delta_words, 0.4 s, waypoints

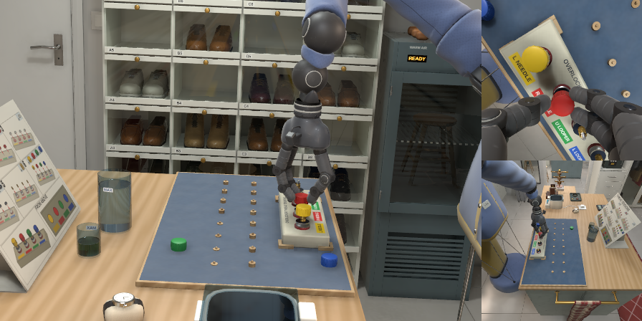R 159 512 1477, 0 100 0, -83 0 56, 25, tips 0 -26 177, 15 19 178, -15 23 178. Camera 610, 1 29 96, 100 -4 0

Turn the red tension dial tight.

R left 1 down 1 cw 44 close 19t500521493i500487495m500480494
